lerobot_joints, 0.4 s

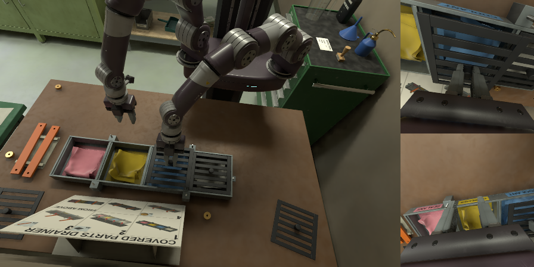R joints 40 15 38 99 0 28 -39, 327 -415 145, 0 0 -100, 1 100 0, 42. L joints -51 59 18 53 -22 40 67, 464 -219 94, 31 1 -95, -1 100 0, 19. Torso joints 810. Base. Camera 774 -138 812, -53 2 -85, -9 99 8
{"right_j1.pos": 40.0, "right_j2.pos": 15.1, "right_j3.pos": 38.4, "right_j4.pos": 98.7, "right_j5.pos": -0.4, "right_j6.pos": 27.6, "right_j7.pos": -39.4, "right_grip.pos": 45, "left_j1.pos": -50.6, "left_j2.pos": 58.8, "left_j3.pos": 18.4, "left_j4.pos": 53.2, "left_j5.pos": -22.0, "left_j6.pos": 40.2, "left_j7.pos": 66.7, "left_grip.pos": 20, "t1.pos": 810.1, "forward.pos": 0.0, "left.pos": 0.0, "turn_left.pos": 0.0}

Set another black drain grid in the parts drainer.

{"right_j1.pos": 40.0, "right_j2.pos": 15.1, "right_j3.pos": 38.5, "right_j4.pos": 98.7, "right_j5.pos": -0.3, "right_j6.pos": 27.6, "right_j7.pos": -39.4, "right_grip.pos": 45, "left_j1.pos": -51.4, "left_j2.pos": 63.3, "left_j3.pos": 17.0, "left_j4.pos": 49.5, "left_j5.pos": -22.0, "left_j6.pos": 40.7, "left_j7.pos": 67.2, "left_grip.pos": 11, "t1.pos": 810.2, "forward.pos": 0.1, "left.pos": 0.1, "turn_left.pos": 0.0}
